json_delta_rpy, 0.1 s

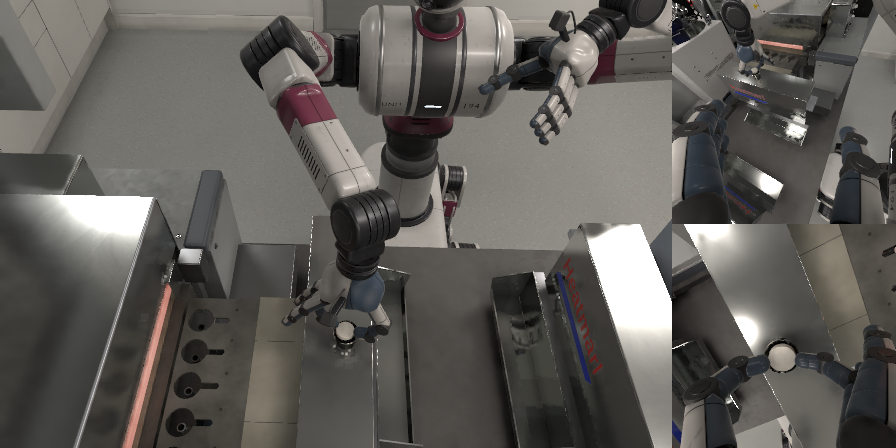R 717 -178 1062, 22 -10 -97, -35 -94 1, 25, tips 0 -24 129, 23 91 139, 0 19 131, -23 91 139. L 404 94 1265, 43 -71 -56, -90 -40 -19, 126, tips 0 76 145, 23 -74 147, 0 -74 147, -23 -74 147. Camera 1080 -182 1825, -60 -2 -80, -3 100 0

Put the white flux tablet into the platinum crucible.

{"right": {"position": {"x": 0.2, "y": -0.1, "z": -0.5}, "grip": 0.08}}
